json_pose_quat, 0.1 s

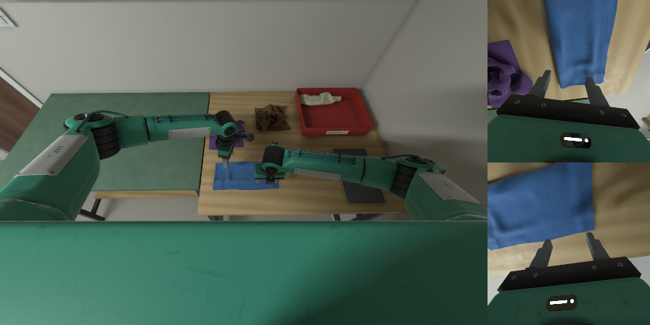R 461 -99 72, 8 0 -100, 0 -100 0, 67. L 559 65 90, -9 0 -100, -97 23 9, 67. Base. Head 0 60. Camera 123 -1 815, 50 0 -87, 0 -100 0
{"right": {"position": [0.461, -0.099, 0.072], "rotation": [0.000, 0.999, -0.002, 0.042], "gripper": 0.067}, "left": {"position": [0.559, 0.065, 0.090], "rotation": [0.034, 0.620, -0.784, -0.028], "gripper": 0.067}, "base": [0.000, 0.000, 0.000], "head": [-0.001, 1.046]}

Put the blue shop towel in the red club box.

{"right": {"position": [0.461, -0.089, 0.072], "rotation": [0.000, 0.999, -0.002, 0.046], "gripper": 0.071}, "left": {"position": [0.565, 0.057, 0.088], "rotation": [0.035, 0.560, -0.827, -0.028], "gripper": 0.070}, "head": [0.001, 1.046]}
